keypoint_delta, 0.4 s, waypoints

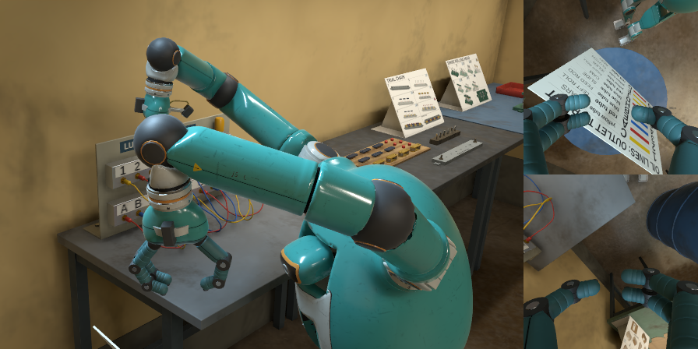R -233 477 1314, -14 99 -4, 32 0 -95, 24, tips 0 -21 130, 12 20 131, -12 20 131. L -87 483 772, 13 99 9, 99 -12 -11, 45, tips 0 32 129, 12 -30 131, -12 -31 131. Base. Camera 861, 2 36 93, 100 -5 0

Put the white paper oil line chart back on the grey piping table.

R500500500501500495498500504t500500500i500500500m500500500 L498515448492497534508501478t500500500i500500500m500500500
